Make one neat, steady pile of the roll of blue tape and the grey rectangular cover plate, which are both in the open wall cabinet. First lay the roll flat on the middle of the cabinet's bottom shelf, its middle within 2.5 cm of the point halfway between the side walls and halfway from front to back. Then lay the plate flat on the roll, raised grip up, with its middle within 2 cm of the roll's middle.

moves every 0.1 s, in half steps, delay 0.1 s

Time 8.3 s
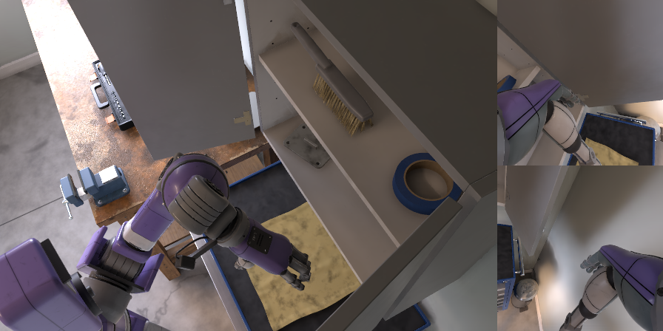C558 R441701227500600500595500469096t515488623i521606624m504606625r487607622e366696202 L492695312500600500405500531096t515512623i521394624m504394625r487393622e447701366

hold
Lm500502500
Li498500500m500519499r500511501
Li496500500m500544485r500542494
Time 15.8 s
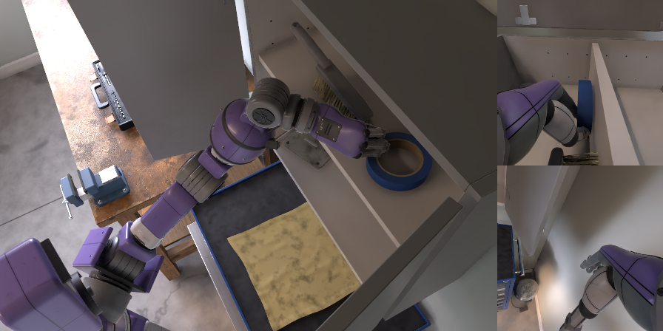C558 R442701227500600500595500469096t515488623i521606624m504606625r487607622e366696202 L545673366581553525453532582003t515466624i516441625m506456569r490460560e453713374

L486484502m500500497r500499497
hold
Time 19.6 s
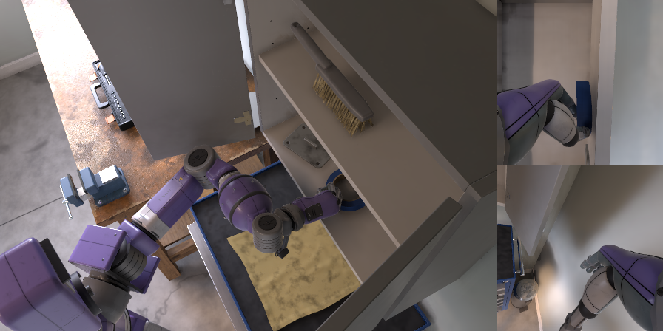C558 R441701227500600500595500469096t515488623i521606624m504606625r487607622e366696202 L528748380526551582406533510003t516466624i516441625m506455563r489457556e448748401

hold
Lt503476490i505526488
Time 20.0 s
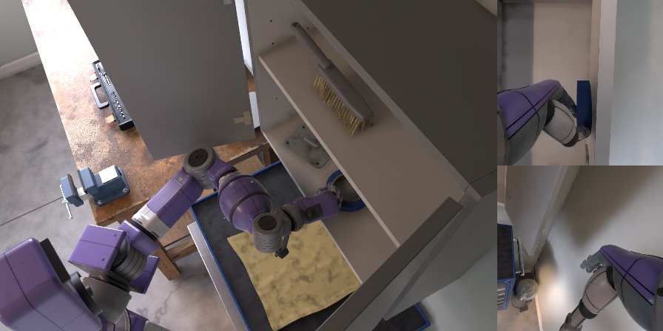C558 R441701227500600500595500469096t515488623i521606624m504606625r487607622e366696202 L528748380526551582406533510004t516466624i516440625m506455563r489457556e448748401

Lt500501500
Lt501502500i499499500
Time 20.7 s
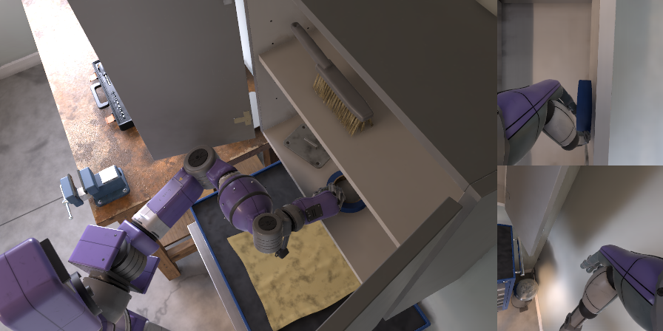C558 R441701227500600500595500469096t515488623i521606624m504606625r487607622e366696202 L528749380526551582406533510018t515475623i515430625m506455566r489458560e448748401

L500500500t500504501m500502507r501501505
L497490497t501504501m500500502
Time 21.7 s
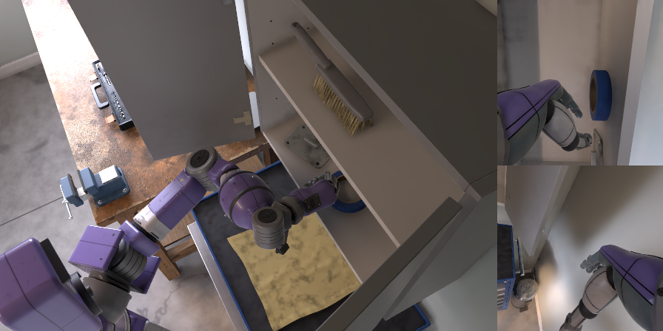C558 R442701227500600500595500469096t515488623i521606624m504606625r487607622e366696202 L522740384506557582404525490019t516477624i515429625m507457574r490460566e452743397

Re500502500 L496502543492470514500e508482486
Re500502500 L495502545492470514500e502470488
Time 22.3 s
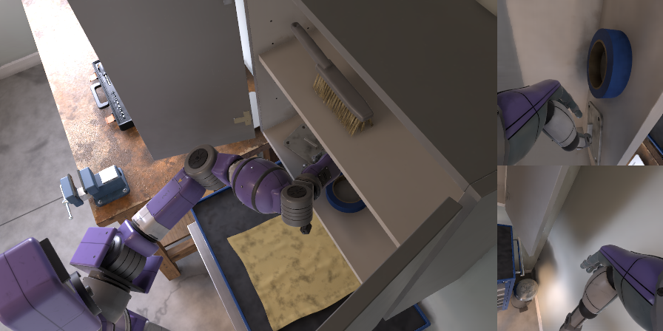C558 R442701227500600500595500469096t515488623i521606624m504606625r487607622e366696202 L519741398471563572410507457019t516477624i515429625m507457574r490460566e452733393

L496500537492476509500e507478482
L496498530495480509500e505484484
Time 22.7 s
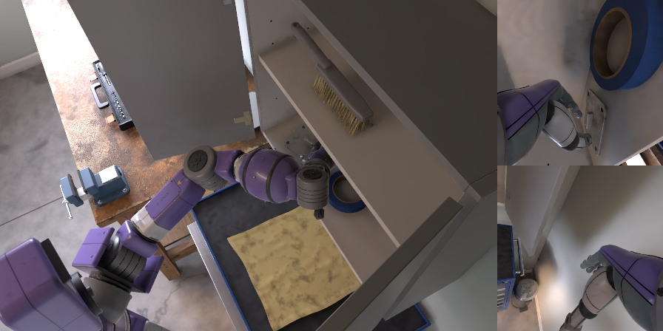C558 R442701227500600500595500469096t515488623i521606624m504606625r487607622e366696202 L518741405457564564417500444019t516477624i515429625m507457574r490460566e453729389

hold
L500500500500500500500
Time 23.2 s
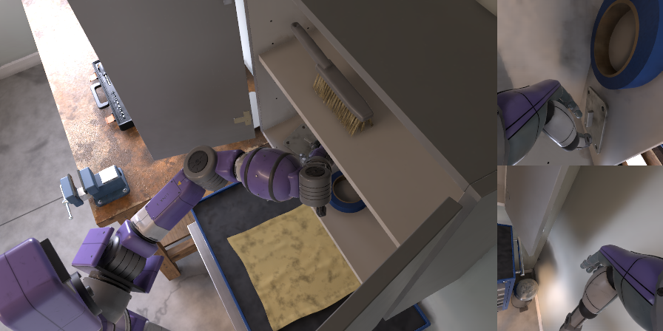C558 R442701227500600500595500469096t515488623i521606624m504606625r487607622e366696202 L518741405456564563418500443019t516477624i515429625m507457574r490460566e454729389

L503500512498490496500
L505500517498484493500
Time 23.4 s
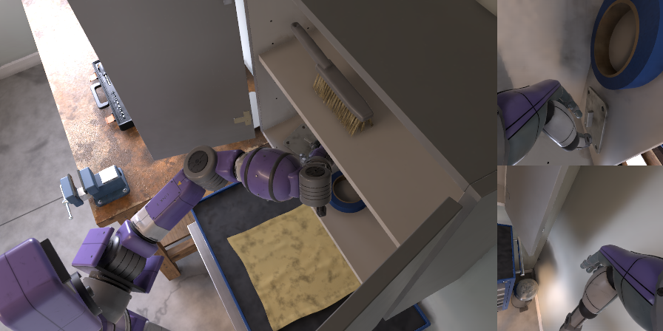C558 R441701227500600500595500469096t515488623i521606624m504606625r487607622e366696202 L518741406456564562419500442019t516477624i515429625m507457574r490460566e454729389

L505500519498480490500
L505502522498480490500
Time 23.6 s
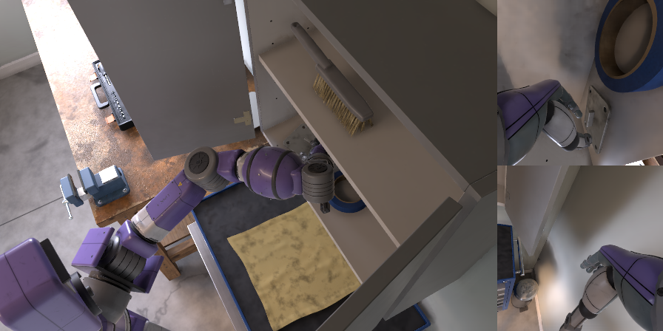C558 R442701227500600500595500469096t515488623i521606624m504606625r487607622e366696202 L518741408453566559423502437019t516477624i515429625m507457574r490460566e455729387

L507506526499480492500
L509514530499486494500
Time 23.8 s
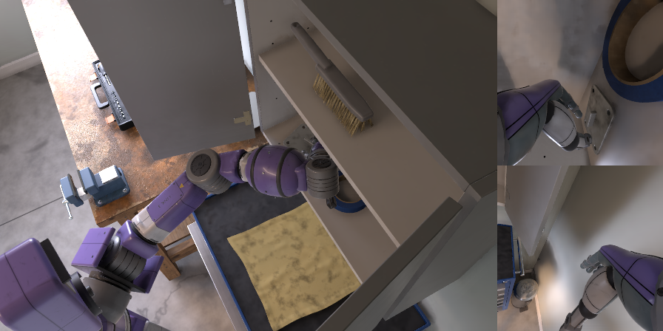C558 R442701227500600500595500469096t515488623i521606624m504606625r487607622e366696202 L519741410451568554428504431019t516477624i515429625m507457574r490460566e456729386

L509524533
L506528531
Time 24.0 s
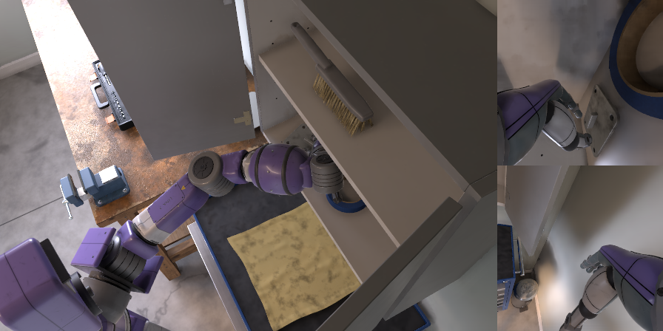C558 R442701227500600500595500469096t515488623i521606624m504606625r487607622e366696202 L520743413450569552431505427019t516477624i515429625m507457574r490460566e457731385

L501526524
L500520516
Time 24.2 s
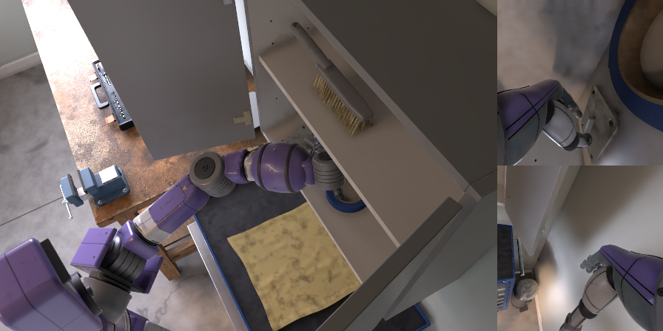C558 R442701227500600500595500469096t515488623i521606624m504606625r487607622e366696202 L521746416450569552431505427019t516477624i515429625m507457574r490460566e457732387

L500512510
hold
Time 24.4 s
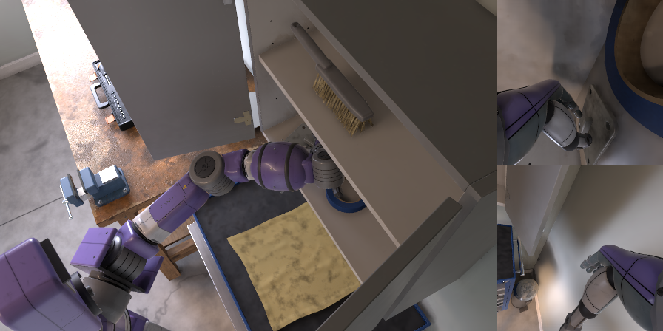C558 R441701227500600500595500469096t515488623i521606624m504606625r487607622e366696202 L520748418450569552431505428019t515477624i515429625m507457574r490460566e456733388

L499504502
hold
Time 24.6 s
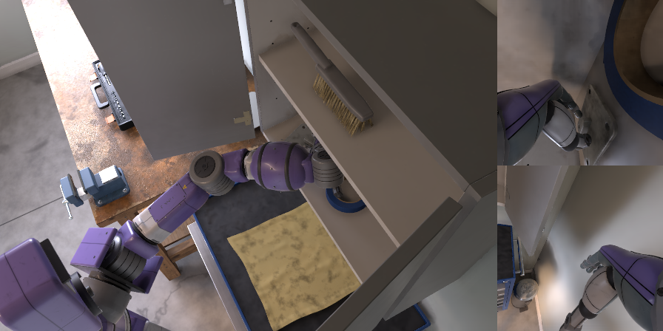C558 R441701227500600500595500469096t515488623i521606624m504606625r487607622e366696202 L520748418450569552431505428019t514477624i515429625m507457574r490460566e456733388

hold
L495502496t502498500i500501500
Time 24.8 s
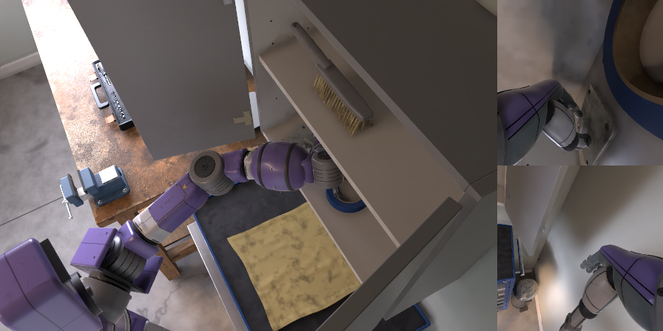C558 R441701227500600500595500469096t515488623i521606624m504606625r487607622e366696202 L520748418450569552431505428019t514476624i515429625m507457574r490460566e456733388

L492500494t501495500i500504500
L494500495
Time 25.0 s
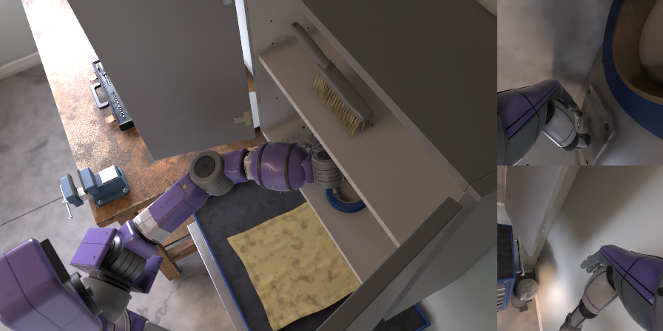C558 R442701227500600500595500469096t515488623i521606624m504606625r487607622e366696202 L520748417450569552431505428016t514474624i515430625m507457574r490460566e456733388

Lt501497500i500504500
L500496497t501496500i500504500
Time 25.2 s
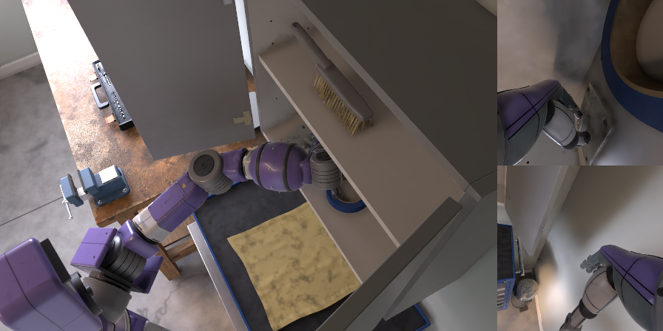C558 R441701227500600500595500469096t515488623i521606624m504606625r487607622e366696202 L519748417450569552431505428013t514472624i515433625m507457574r490460566e456733389

L501490498i500504500
L501478496t501497500i500504500
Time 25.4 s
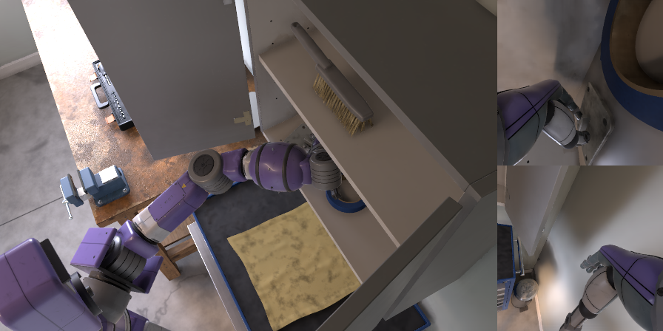C558 R442701227500600500595500469096t515488623i521606624m504606625r487607622e366696202 L519748417450569552431505428009t514470624i515435625m507457574r490460566e456733388

L501472493t500497500i500504500
L501472493t500497500i500504500
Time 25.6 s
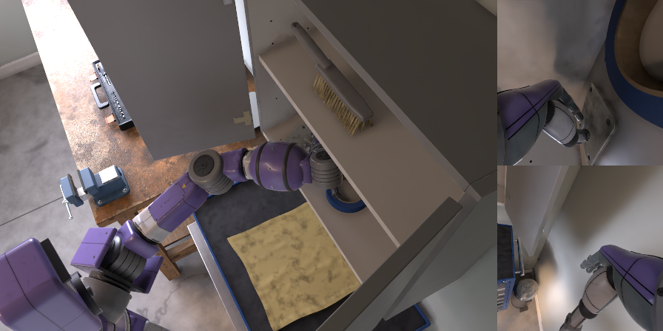C558 R442701227500600500595500469096t515488623i521606624m504606625r487607622e366696202 L519745416450569552431505428007t515468624i515437625m507457574r490460566e456731387

L501478496t500496500i500504500
Lt500496500i500504500
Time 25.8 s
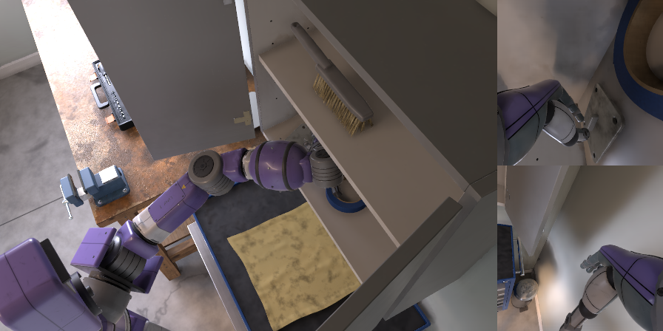C558 R441701227500600500595500469096t515488623i521606624m504606625r487607622e366696202 L520742415450569552431505428003t515466624i516440625m507457574r490460566e457730386

L500496500t500496500i500505500
Lt500496500i501505500
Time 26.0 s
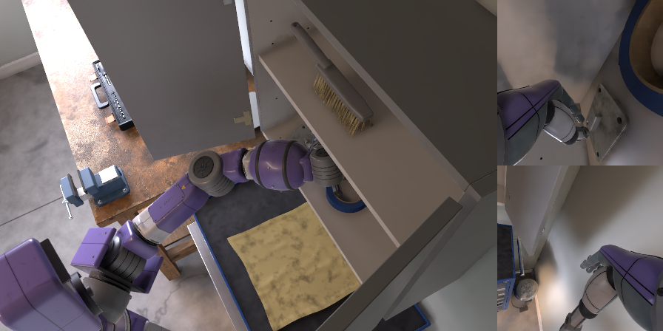C558 R442701227500600500595500469096t515488623i521606624m504606625r487607622e366696202 L520742415450569552431505428000t515464624i516442625m507457574r490460566e457730386

Lt500496500i501505500
Lt500504500i500497500
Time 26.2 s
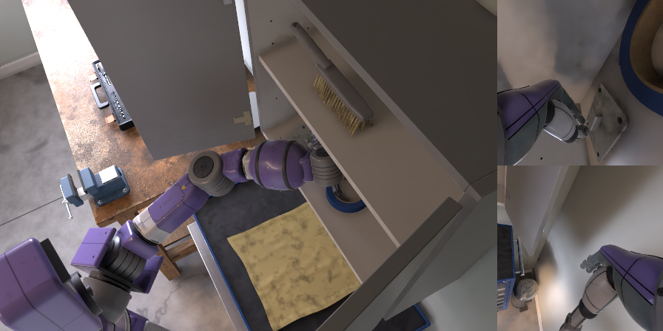C558 R442701227500600500595500469096t515488623i521606624m504606625r487607622e366696202 L519742415450569552431505428000t515462624i516445626m507457574r490460566e457730386

Lt500511500i499489500
Lt500512500i498488500
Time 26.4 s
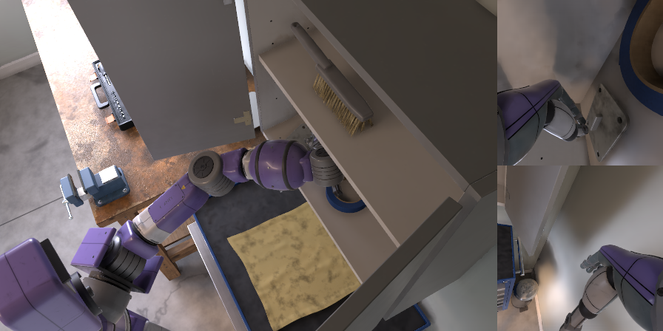C558 R442701227500600500595500469096t515488623i521606624m504606625r487607622e366696202 L520742415450569552431505428000t515463624i516444626m507457574r490460566e457730386

hold
hold
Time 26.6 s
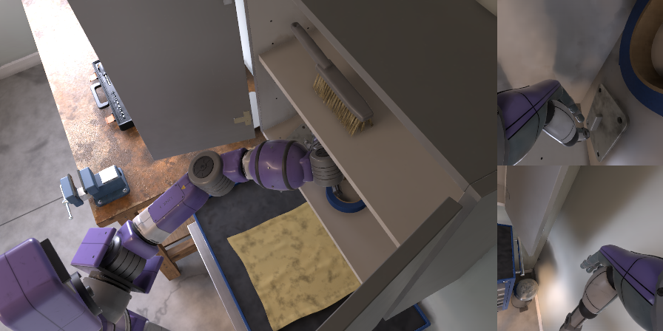C558 R442701227500600500595500469096t515488623i521606624m504606625r487607622e366696202 L520742415450569552431505428010t515471624i515436626m507457574r490460566e457730386

Lt500501500i500499500
L500502500
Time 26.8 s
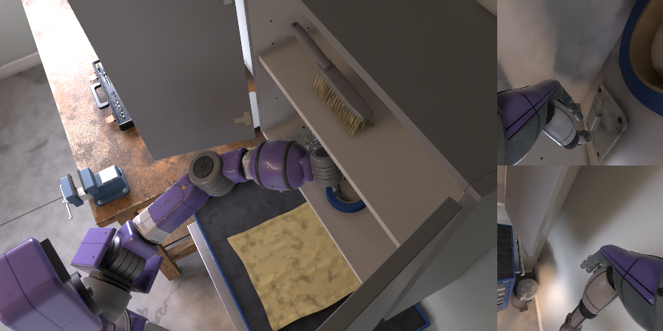C558 R442701227500600500595500469096t515488623i521606624m504606625r487607622e366696202 L520742415450569552431505428013t515473624i515434626m507457574r490460566e457730386

L499508502
L500516503
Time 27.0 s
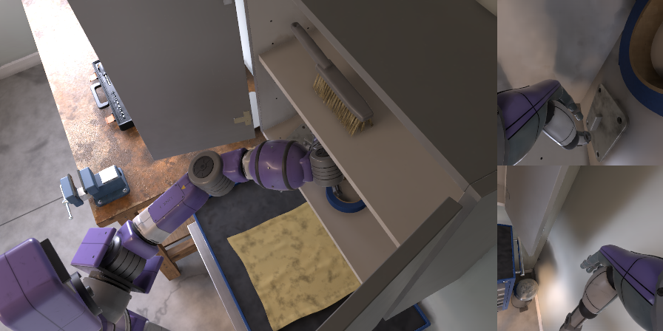C558 R442701227500600500595500469096t515488623i521606624m504606625r487607622e366696202 L519742415450569552431505428013t515473624i515434626m507457574r490460566e456730386

L499524504
L498528506
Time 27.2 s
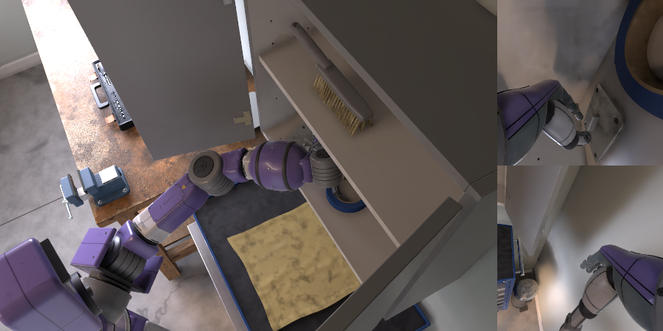C558 R442701227500600500595500469096t515488623i521606624m504606625r487607622e366696202 L519745416450569552431505428013t515473624i515434626m507457574r490460566e456732387

L499524504
L500514503e496502505
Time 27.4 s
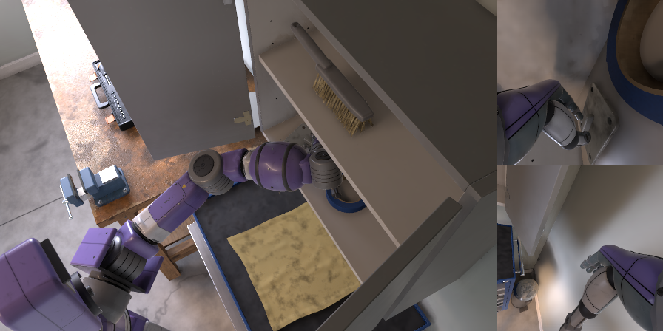C558 R442701227500600500595500469096t515488623i521606624m504606625r487607622e366696202 L519747416450569552431505428013t515473624i515434626m507457574r490460566e456733388

L499506502e495496503
L500502500
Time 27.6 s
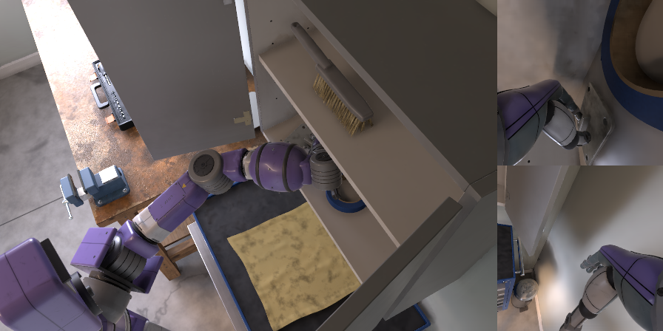C558 R442701227500600500595500469096t515488623i521606624m504606625r487607622e366696202 L519748417450569552431505428013t515473624i515434626m507457574r490460566e455733389

hold
hold
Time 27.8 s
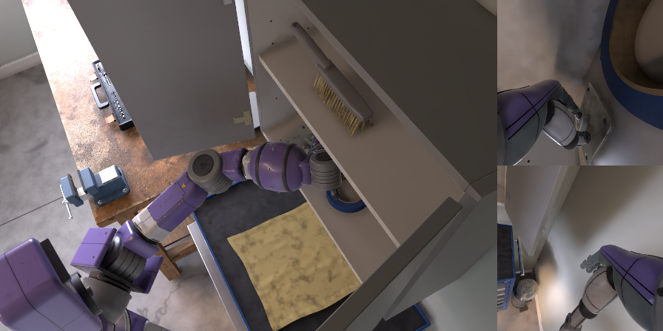C558 R441701227500600500595500469096t515488623i521606624m504606625r487607622e366696202 L519748417450569552431505428013t514473624i515434626m507457574r490460566e455733389

Lt501497500i500503500
Lt501495500i501506500
hold
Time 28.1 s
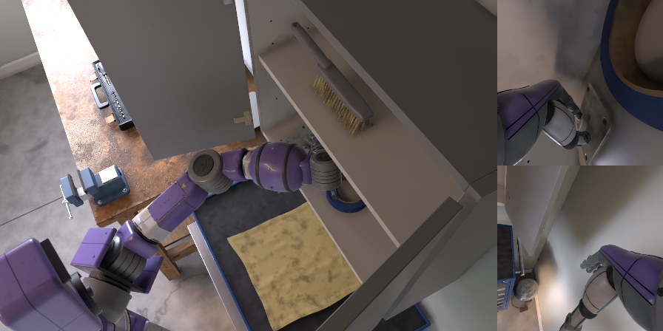C558 R441701227500600500595500469096t515488623i521606624m504606625r487607622e366696202 L519748417450569552431505428010t514471624i515437626m507457574r490460566e455733389

Lt500495500i500506500
Lt500496500i500506500
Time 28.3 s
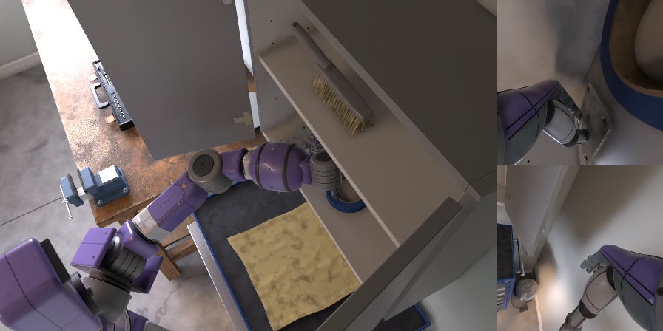C558 R441701227500600500595500469096t515488623i521606624m504606625r487607622e366696202 L519748417450569552431505428005t515468624i516440626m507457574r490460566e455733389

Lt500496500i500506500
Lt500496500i500501499
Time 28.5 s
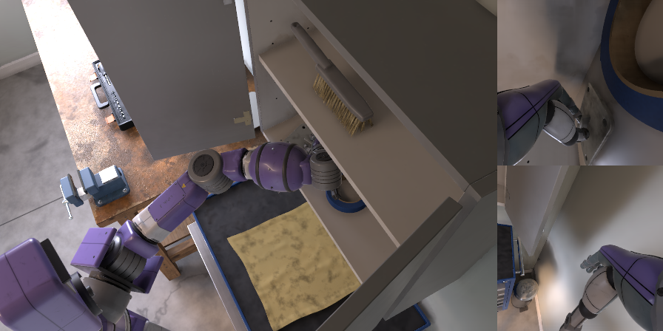C558 R442701227500600500595500469096t515488623i521606624m504606625r487607622e366696202 L519748417450569552431505428001t514466624i516443626m507457574r490460566e455733389

Lt501496500
Lt501495500
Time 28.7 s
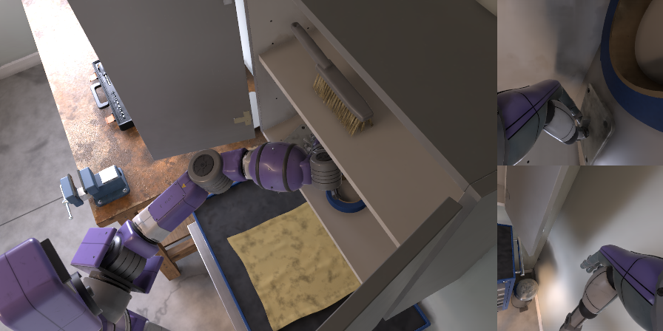C558 R441701227500600500595500469096t515488623i521606624m504606625r487607622e366696202 L519748417450569552431505428000t515464625i516443625m507457574r490460566e455733389

Lt501497499i501506499
Lt501493497i502511497m500500498r500500498
Lt501492496i502513496m500500497r500500497
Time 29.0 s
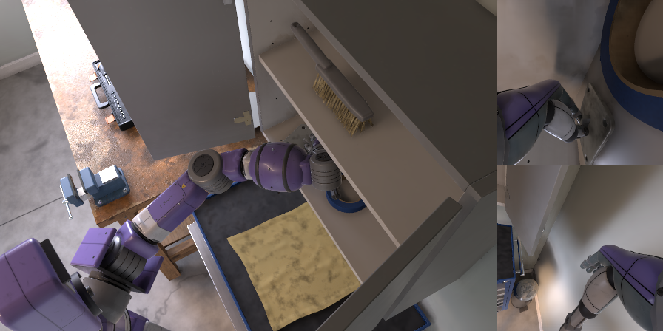C558 R441701227500600500595500469096t515488623i521606624m504606625r487607622e366696202 L519748417450569552431505428000t515463625i516443626m507457574r490460566e455733389

Lt501493497i501509497m500500497
L498494499t501494498i501506498m500500497r500500497
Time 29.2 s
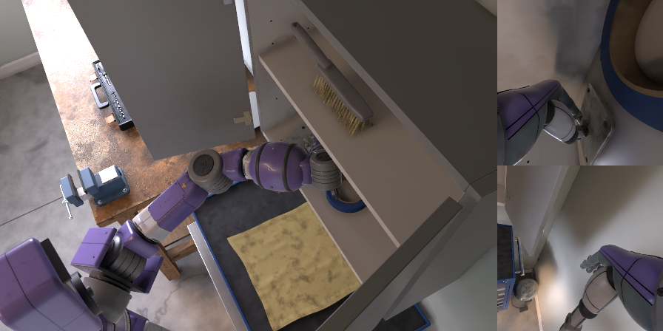C558 R442701227500600500595500469096t515488623i521606624m504606625r487607622e366696202 L519748417450569552431505428000t515464624i516445625m507456571r490460563e455733389

L500490497m500500497r500500497
L501480496m500500497
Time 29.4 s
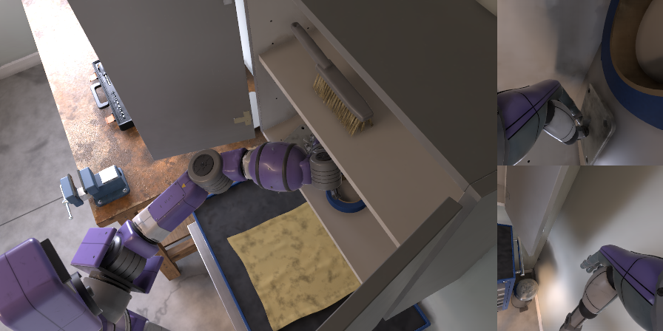C558 R442701227500600500595500469096t515488623i521606624m504606625r487607622e366696202 L519747416450569552431505428000t515464624i516445625m507456569r490460561e455732388

L501474493m500500497r500500497
L501472493t500493498i501506498m500500497r500499498
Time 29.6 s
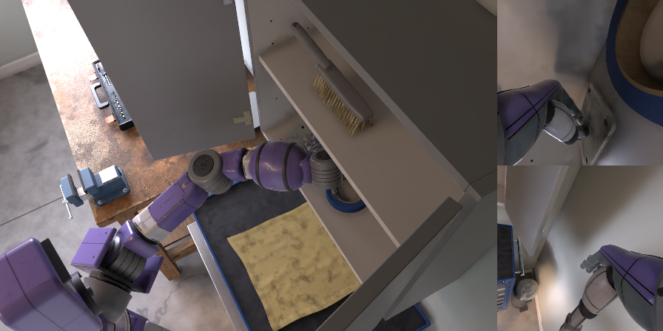C558 R442701227500600500595500469096t515488623i521606624m504606625r487607622e366696202 L519745416450569552431505428000t515464624i516445625m507456568r490460560e456731387

L501478493t500491498i501508498m500500497r500499498
Lt500490497i501509497r500499498
